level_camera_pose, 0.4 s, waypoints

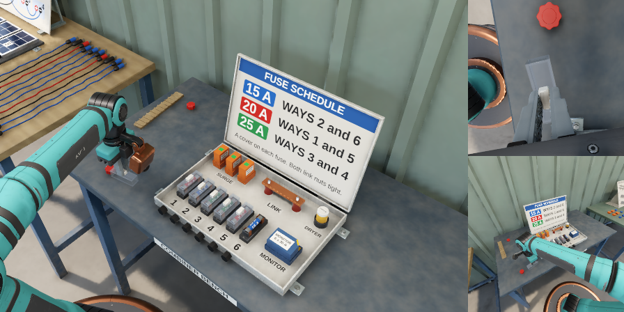R -336 963 929, -1 100 0, 51 0 86, 11. Camera 1032, -1 70 71, 100 1 0
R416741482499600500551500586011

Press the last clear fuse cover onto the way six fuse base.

R437729473500600500518500598000
